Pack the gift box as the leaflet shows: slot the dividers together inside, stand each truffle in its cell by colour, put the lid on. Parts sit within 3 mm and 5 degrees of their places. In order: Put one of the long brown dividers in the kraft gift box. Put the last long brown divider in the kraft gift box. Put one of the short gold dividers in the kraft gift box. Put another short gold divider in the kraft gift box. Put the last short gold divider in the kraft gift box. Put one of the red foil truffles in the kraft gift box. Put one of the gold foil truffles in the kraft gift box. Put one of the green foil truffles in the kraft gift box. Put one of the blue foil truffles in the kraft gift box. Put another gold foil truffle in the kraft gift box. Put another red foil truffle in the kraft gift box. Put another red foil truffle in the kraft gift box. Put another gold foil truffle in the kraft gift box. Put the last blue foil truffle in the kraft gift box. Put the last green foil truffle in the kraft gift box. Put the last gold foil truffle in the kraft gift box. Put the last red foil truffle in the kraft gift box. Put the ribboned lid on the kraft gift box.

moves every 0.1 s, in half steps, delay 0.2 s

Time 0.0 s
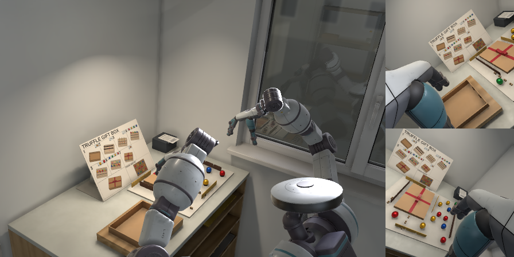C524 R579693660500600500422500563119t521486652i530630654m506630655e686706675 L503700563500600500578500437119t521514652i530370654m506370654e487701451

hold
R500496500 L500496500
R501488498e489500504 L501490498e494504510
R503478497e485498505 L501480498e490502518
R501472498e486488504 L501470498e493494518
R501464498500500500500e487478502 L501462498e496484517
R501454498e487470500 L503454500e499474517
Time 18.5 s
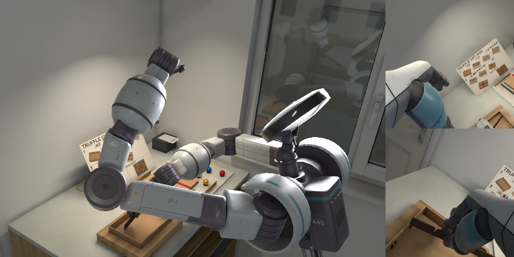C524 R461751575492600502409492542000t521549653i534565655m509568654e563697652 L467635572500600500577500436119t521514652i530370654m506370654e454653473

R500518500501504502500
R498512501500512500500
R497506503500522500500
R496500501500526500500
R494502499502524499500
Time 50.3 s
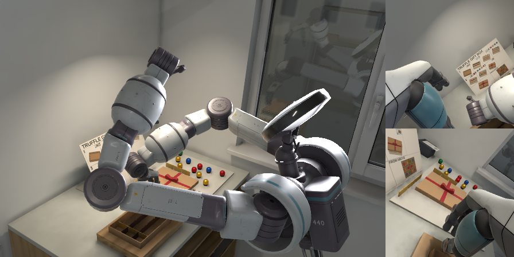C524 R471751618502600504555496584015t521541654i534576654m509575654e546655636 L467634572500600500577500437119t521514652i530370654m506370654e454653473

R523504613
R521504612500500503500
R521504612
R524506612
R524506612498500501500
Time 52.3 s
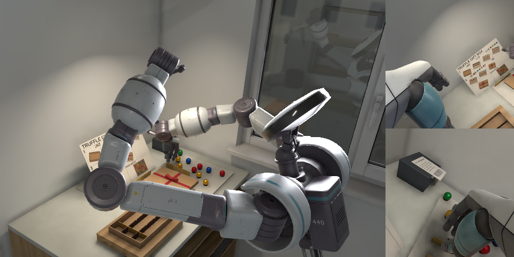C524 R491759713500600500553500585015t521541654i534576654m509575654e582664667 L467634572500600500577500436119t521514652i530370654m506370654e454653473

R500500500
R502502499
R503512497
R505524496
R506532498502500499500
R503532500
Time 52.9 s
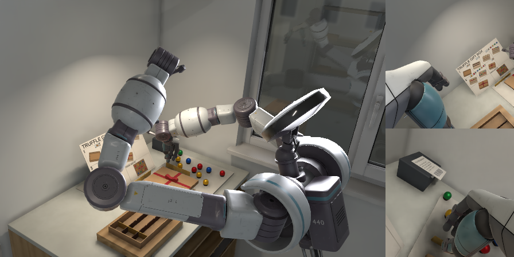C524 R491760713500600500553500585015t521541654i534576654m509575654e582664667 L467634572500600500577500436119t521514652i530370654m506370654e454653473

R500530500
R500524500
R499514498
hold
hold
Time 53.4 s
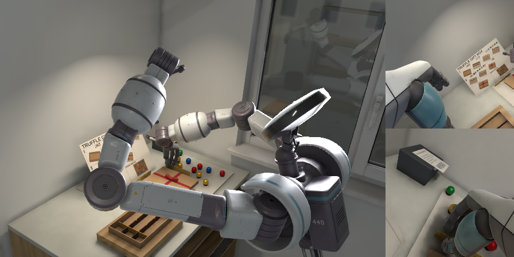C524 R492768713500600501553499584015t521541654i534576654m509575654e581668667 L467635572500600500577500436119t521514652i530370654m506370654e454653473

hold
Rt500505499i500497500m500497500
Rt500507499i500496500m500496500
Ri500495500m500496500
Rt500504500i500495500m500496500
Rt500503500i500495500m500496500
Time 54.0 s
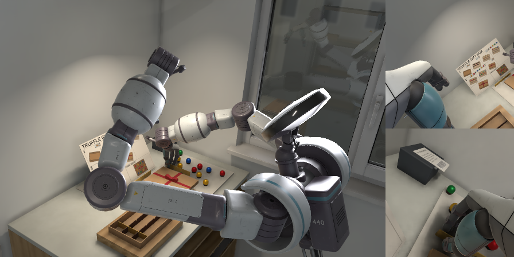C524 R492768713500600501553499585009t521544653i534574655m509573654e580669667 L467635572500600500577500436119t521514652i530370654m506370654e454653473

Rt500503500i500495500m500496500
Rt500501500i500495500m500495500
Ri499499499m500500499
Rt501507498i499498499m499499499
Rt501512496i499497498m499497498
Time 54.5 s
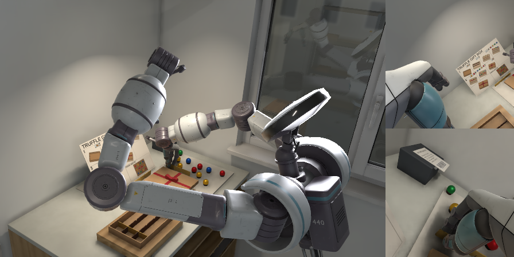C524 R492768713500600501553499585000t521548653i534567655m509568655e580669667 L467634572500600500577500436119t521514652i530370654m506370654e454653473

Ri499496498
Ri499494498m500494498
Rt501510497
hold
hold
R500476500
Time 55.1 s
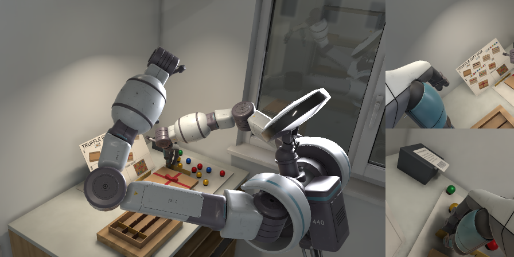C524 R492768713500600501553499585000t521550653i534567654m509568654e580669667 L467635572500600500577500436119t521514652i530370654m506370654e454653473

R499452496e507466502
R495428478e506452501
R492428455499502498500e499454496
R482444424500504497500
R475472399500506497500
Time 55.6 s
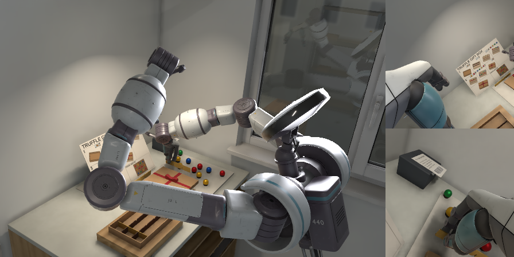C524 R492760711500600501553499585000t521549653i534567654m509568654e582663667 L467635572500600500577500436119t521514652i530370654m506370654e454653473

R469490386500508497500
R468492384500508497500
R472496383500508497500
R472496383500508497500
R471494382500508497500e448498462
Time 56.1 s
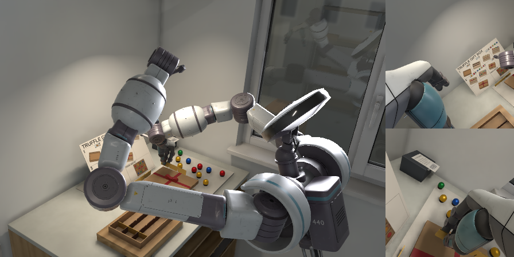C524 R485751686501600502558498582000t521549653i534567654m509568654e575657663 L467635572500600500577500436119t521514652i530370654m506370654e454653473

R469494383500506497500e445496457
R469496383500506497500e446500456
R469496383500508497500e446504453
R470496385499508498500e444504450
R470494385499508498500e443504446
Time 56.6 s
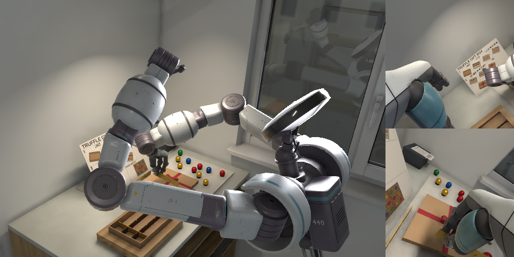C524 R478750657502600503563496578000t521549653i534567654m509568654e562656653 L467634572500600500577500436119t521514652i530370654m506370654e454653473

R472494383500506497500e443510443
R472494383502506499500e448510442
R473496385502506499500e445506436
R470496385500508497500e445498426
R469496386500508497500e447520429
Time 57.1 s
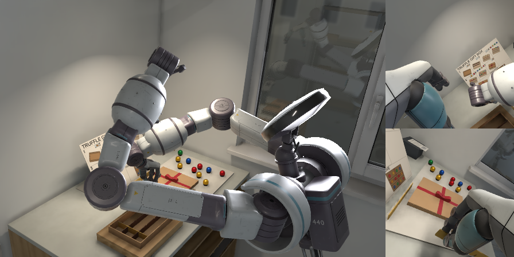C524 R470748627503600504568495574000t521549653i534567654m509568654e548658639 L467634572500600500577500436119t521514652i530370654m506370654e454653473

R470496388500506500500e456554443
R475508394500504500500e463564448
R477514405500504500500
R481518426
R487516449
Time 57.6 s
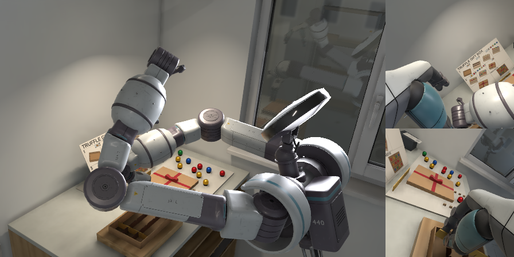C524 R462748597505600505572493569000t521549653i534567654m509568654e535666623 L467635572500600500577500437119t521514652i530370654m506370654e454653473

R495510475
hold
hold
hold
R494508502497500497500
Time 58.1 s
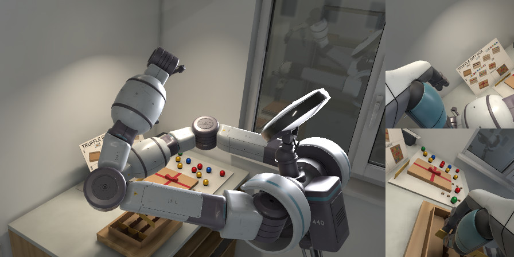C524 R459751585505600505572493569000t521549653i534567654m509568654e531670614 L467634572500600500577500436119t521514652i530370654m506370654e454653473

R490514503498502494500
R491520502
R496520501500498500500
R496514495501484502500
R492504491500472500500e501508502
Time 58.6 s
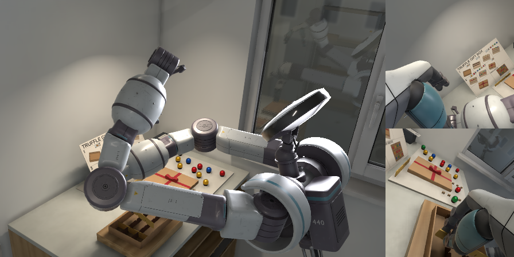C524 R458753586508600504573492568000t521549653i534567654m509568654e530672612 L467635572500600500577500436119t521514652i530370654m506370654e454653473

R491500486500468500500e502516506
R493502488500470500500e505518509
R494504492501480502500
R496506498
R500514500
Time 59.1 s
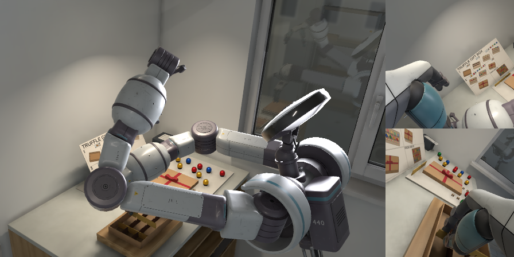C524 R456755584507600505557492582000t521549653i534567655m509567654e530675613 L467635572500600500577500436119t521514652i530370654m506370654e454653473

R498518501
R498516501
hold
hold
hold
